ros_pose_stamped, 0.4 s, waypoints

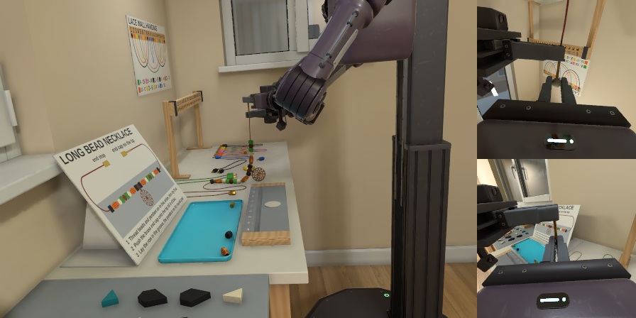R 399 -175 247, 71 70 0, 70 -71 -2, 4. L 400 -169 302, 71 -71 0, 71 71 -1, 16. Base. Camera 305 1141 417, 11 -96 -24, -99 -9 -8
right_pose: {position: {x: 0.3991, y: -0.1747, z: 0.2468}, orientation: {x: -0.657, y: -0.263, z: -0.651, w: 0.273}}
right_gripper: {position: 0.0038}
left_pose: {position: {x: 0.4005, y: -0.1691, z: 0.3020}, orientation: {x: 0.269, y: 0.654, z: -0.273, w: 0.652}}
left_gripper: {position: 0.0165}
base: {forward: 0.0000, left: 0.0000, turn_left: 0.000}

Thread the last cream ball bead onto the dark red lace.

right_pose: {position: {x: 0.3990, y: -0.1748, z: 0.2468}, orientation: {x: -0.657, y: -0.264, z: -0.651, w: 0.273}}
right_gripper: {position: 0.0000}
left_pose: {position: {x: 0.4005, y: -0.1686, z: 0.2908}, orientation: {x: 0.269, y: 0.654, z: -0.273, w: 0.652}}
left_gripper: {position: 0.0093}
base: {forward: -0.0001, left: 0.0002, turn_left: 0.000}
